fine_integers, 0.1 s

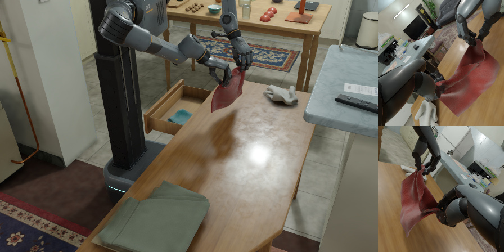R 487 -124 942, 14 4 -99, 88 45 14, 1, tips 18 42 121, 25 60 125, 6 59 125, -13 53 121. L 529 43 940, 8 -2 -100, -83 56 -8, 2, tips 16 -42 121, 25 -61 125, 6 -60 125, -13 -54 121. Base. Camera 883 -1440 1657, -32 76 -57, 93 38 -1
48722,-12410,94161,15879,25955,1683,77,1766,4225,12086,2463,5963,12493,560,5940,12514,-1306,5259,12132,52892,4251,94044,-14495,27173,-817,170,1576,-4235,12062,2477,-6109,12490,560,-6001,12468,-1318,-5392,12135,0,0,0

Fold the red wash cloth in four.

49851,-15180,95678,15718,25979,1467,0,2090,6670,10858,2267,4099,11675,560,4854,11977,-1314,5252,12134,52293,2379,95488,-15051,26537,-852,0,2059,-6523,10948,2284,-4078,11662,560,-5022,12024,-1342,-5454,12129,3,0,-3
